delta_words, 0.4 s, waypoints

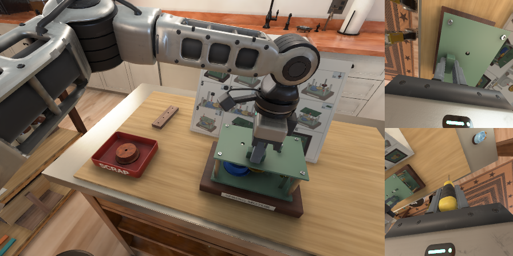R 461 134 146, 1 100 1, 84 -1 -54, 29. L 143 307 267, 0 100 0, 29 0 96, 18. Base. Head 18 41. Camera 461, 0 66 75, 100 0 0

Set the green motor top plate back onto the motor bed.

R up 1 near 1 tipaway 0 close 10 L up 1 away 1 cw 1 close 17 B500500500
